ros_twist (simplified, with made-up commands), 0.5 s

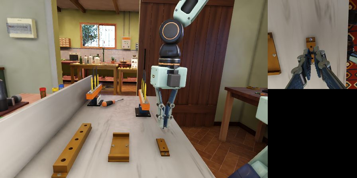R 417 -32 84, 0 0 -100, -94 -34 0, 8. Base. Camera 457 424 293, 14 -97 -22, -99 -15 3

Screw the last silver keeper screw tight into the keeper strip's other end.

twist: {linear: {x: 0.020, y: -0.205, z: 0.077}, angular: {x: 0.01, y: 0.01, z: 1.74}}
gripper: {position: 0.000}
cmd_vel: {linear: {x: 0.000, y: 0.000}, angular: {z: 0.000}}
